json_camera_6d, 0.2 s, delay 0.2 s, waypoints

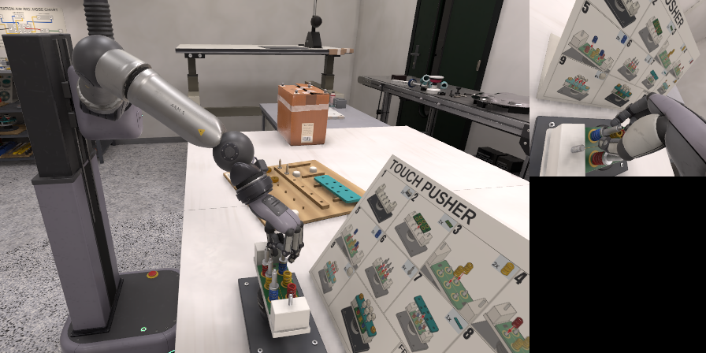R 33 138 606, -2 92 39, 84 22 -49, 11, tips 13 23 105, 13 56 106, 5 37 60, -8 34 55. Base. Camera 1220, 2 -92 -39
{"arm": {"position": [0.033, 0.138, 0.606], "rotation": [0.535, -0.323, 0.781, 0.845, 0.224, -0.486], "gripper": 0.011, "thumb": [0.013, 0.023, 0.105], "index": [0.013, 0.056, 0.106], "middle": [0.005, 0.037, 0.060], "ring": [-0.008, 0.034, 0.055]}, "base": [0.000, 0.000, 0.000]}

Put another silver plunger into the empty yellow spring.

{"arm": {"position": [0.034, 0.116, 0.604], "rotation": [0.535, -0.323, 0.780, 0.845, 0.224, -0.486], "gripper": 0.011, "thumb": [0.013, 0.022, 0.105], "index": [0.012, 0.056, 0.106], "middle": [0.006, 0.037, 0.061], "ring": [-0.008, 0.034, 0.055]}, "base": [0.000, 0.000, 0.000]}
